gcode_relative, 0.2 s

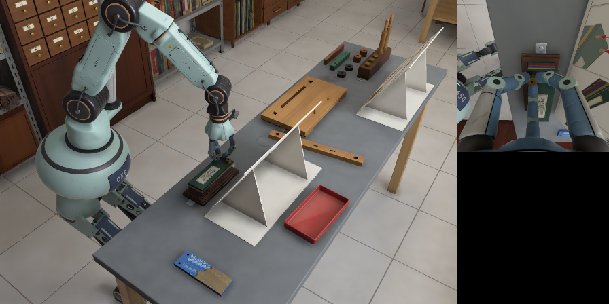R 404 67 74, 0 0 -100, 70 -71 0, 12, tips 0 -14 146, 12 6 146, -13 7 146. Base. Camera 812 -952 1004, -27 72 -64, 94 34 -1

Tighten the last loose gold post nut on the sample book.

G91 G1 X-0.5 Y-0.3 Z-0.6 A0.0 B0.0 C-24.1 S0.0
